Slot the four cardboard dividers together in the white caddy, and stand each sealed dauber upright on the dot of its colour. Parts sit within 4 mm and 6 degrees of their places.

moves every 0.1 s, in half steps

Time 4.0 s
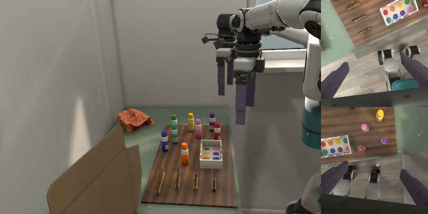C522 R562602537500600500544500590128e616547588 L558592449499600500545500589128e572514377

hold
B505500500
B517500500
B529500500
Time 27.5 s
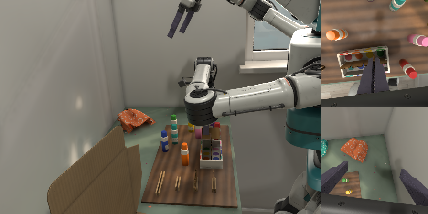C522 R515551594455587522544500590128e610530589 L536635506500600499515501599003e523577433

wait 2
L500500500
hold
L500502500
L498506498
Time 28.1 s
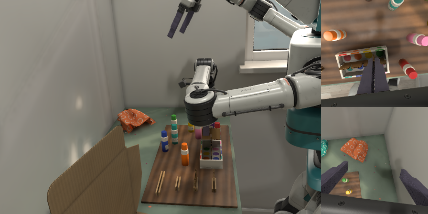C522 R515551594455587522544500590128e610530589 L537636507500600499517501599003e523577433

L498510498
L500510498
L500510500
L500512500
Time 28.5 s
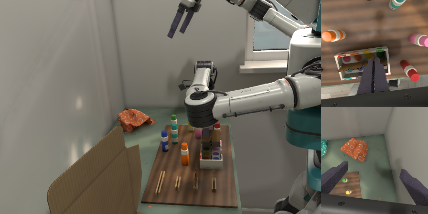C522 R515551594455587522544500590128e610530589 L536638507500600499516501599003e523579433

L500512500
L500512500
L500512500
L500510500
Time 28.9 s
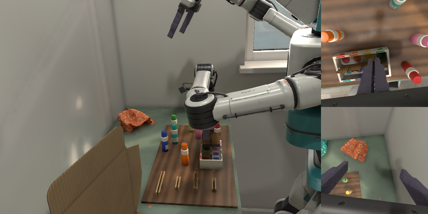C522 R515551594455587522544500590128e610530589 L536641506500600499517501599003e524580433

L500510500
L500512500
L500512500
L500510500
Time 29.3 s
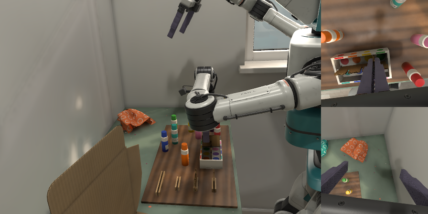C522 R515551594455587522544500590128e610530589 L536644507500600499517501599003e524581432

L500510500
L500512500
L500512500
L500512500
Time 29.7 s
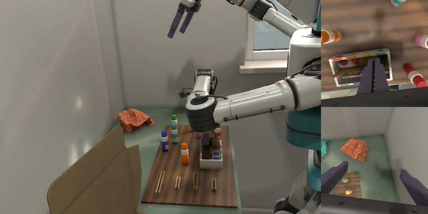C522 R515551594455587522544500590128e610530589 L536646507500600499517501599003e524582432

L500512500
L500510500
L500510500
L500510500
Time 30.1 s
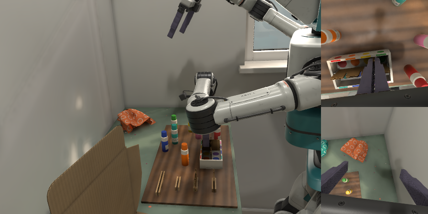C522 R515551594455587522544500590128e610530589 L537649506500600499517501599003e524583432

L500508500
L500504500
hold
hold
L500500500500500500511
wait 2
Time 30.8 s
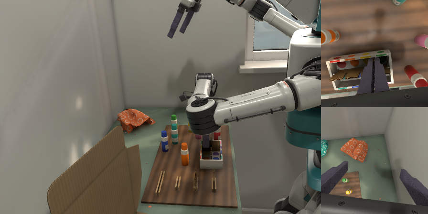C522 R515551594455587522544500590128e610530589 L537649506500600499517501599003e524584432

hold
hold
hold
L500484500500498500500
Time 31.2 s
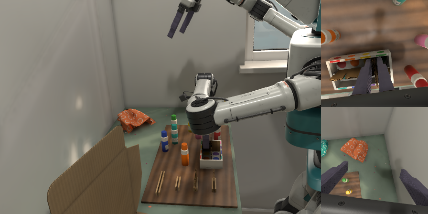C522 R515551594455587522544500590128e610530589 L537649506500600499516501599014e524584432

L500454500500492500500
L498424498500476500512
L498408494500456500500
L491418474500442500500
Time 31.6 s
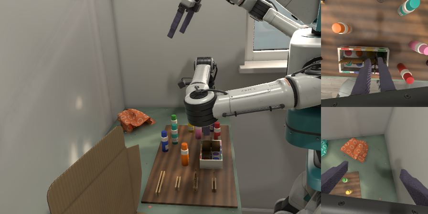C522 R515551594455587522544500590128e610530589 L536632505500600500492500600026e523577432

L480448437500438500500
L474474411500438500500
L470492403500438500500
L470500401498438498500
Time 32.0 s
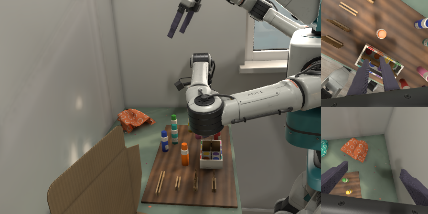C522 R515551594455587522544500590128e610531589 L531627489499600501452499588026e524574414

L470502401498438498500
L470506401498440500500
L470514403498440500500
L470526405498438500500
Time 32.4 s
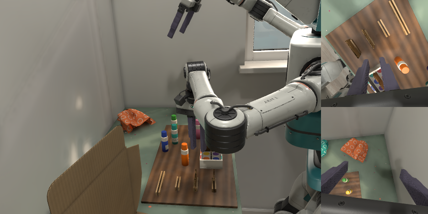C522 R515551594455587522544500590128e610531589 L523629464500600500414500551026e531574392

L472538409498438500500
L477548427498448500500
L484552453498464500500
L491540476498480502500
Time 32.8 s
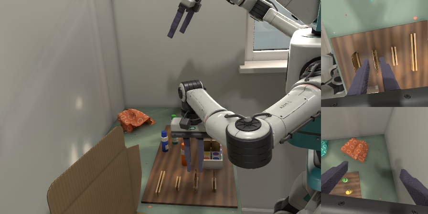C522 R515551594455587522544500590128e610531589 L519640450501600500402501519026e540575378

L498520490
L500504498500498500500e500490498
Le498494502
hold
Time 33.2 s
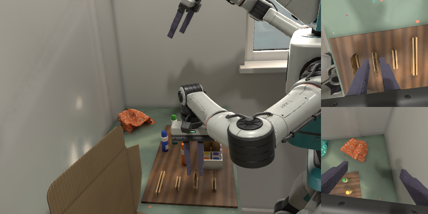C522 R515551594455587522544500590128e610530589 L519641450500600500401500517026e540574377

hold
hold
L500522500
L500544500
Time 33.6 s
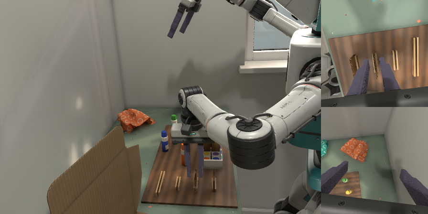C522 R515551594455587522544500590128e610530589 L519644450500600500401500517026e540575378

L500548500
L500538500
L500520500
L500506500
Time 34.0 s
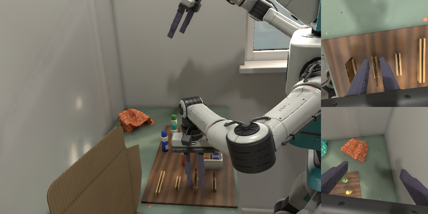C522 R515551594455587522544500590128e610530589 L519651450500600500401500517026e541578378

hold
L500500500500500502474
hold
hold
hold
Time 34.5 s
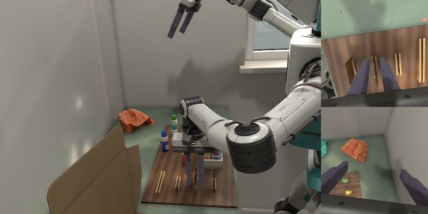C522 R515551594455587522544500590128e610530589 L519651450499600500401500517026e541578378

hold
hold
hold
hold
L500472502
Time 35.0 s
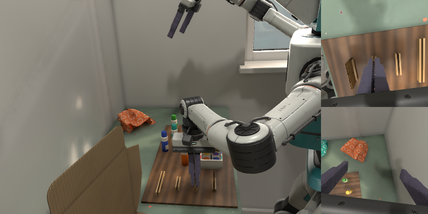C522 R515551594455587522544500590128e610531589 L519651450500600500401500517003e541578378

L502442504500504498500
L505426514500518498500
L509424526500534500500
L512432539500546500500
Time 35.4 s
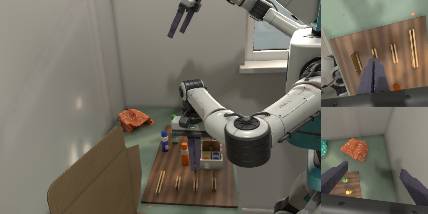C522 R515551594455587522544500590128e610530589 L520636453500600500405500530003e538574380

L516442549500554498500e468482541
L518454555500558498500e466484551
L520464561500558500500e466494561
L521476567500558500500
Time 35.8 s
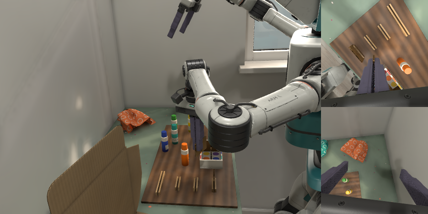C522 R515551594455587522544500590128e610530589 L524625465500600500426500567003e531572391

L525486569500558500500
L525496571502556500500
L523504571502556500500
L523512569502558498500
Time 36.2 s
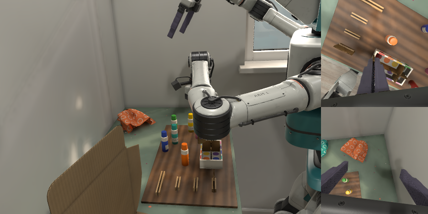C522 R515551594455587522544500590128e610530589 L529624480500600500462500592003e525573407

L523520569502558500500
L522532563502558500500
L520538557500554500500
L512542541500540500500
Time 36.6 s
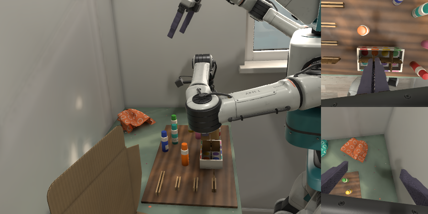C522 R515551594455587522544500590128e610530589 L534630494500600499505501600003e523576421

L507540524502526500500
L504526510502512500500
hold
hold
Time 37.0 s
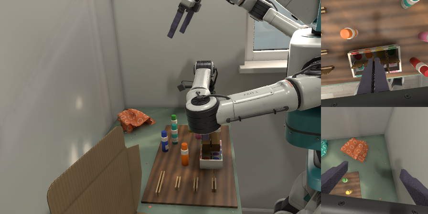C522 R515551594455587522544500590128e609530589 L535636498500600500517500599003e523578424

L500500498500500500500
hold
L500502500
L500506500
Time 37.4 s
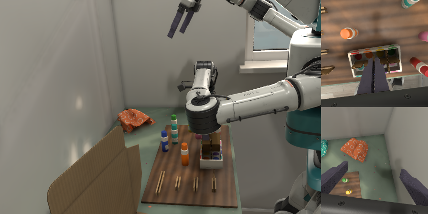C522 R515551594455587522544500590128e610530589 L535636497500600500517500599003e523578423

L500510500
L500510500
L500510500
L500512500
